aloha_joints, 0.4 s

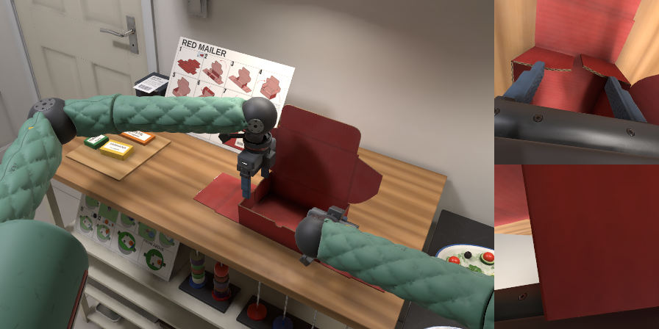R joints 114 46 -118 126 33 -69 99, 792 -159 61, 87 -1 -49, 1 100 0, 2. L joints 99 35 -86 103 96 -96 -22, 766 72 90, 5 0 -100, 100 -1 5, 83. Torso joints 466. Base. Camera -3 -335 817, 69 39 -61, 52 -85 4
[1.720, 0.607, -1.501, 1.789, 1.670, -1.669, -0.392, 0.76, 1.998, 0.799, -2.060, 2.200, 0.579, -1.203, 1.733, 0.02, 0.466, 0.000, 0.000, 0.000]

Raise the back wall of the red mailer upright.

[1.702, 0.597, -1.504, 1.761, 1.705, -1.686, -0.406, 0.76, 1.999, 0.798, -2.058, 2.197, 0.587, -1.205, 1.731, 0.00, 0.465, 0.000, 0.000, 0.000]
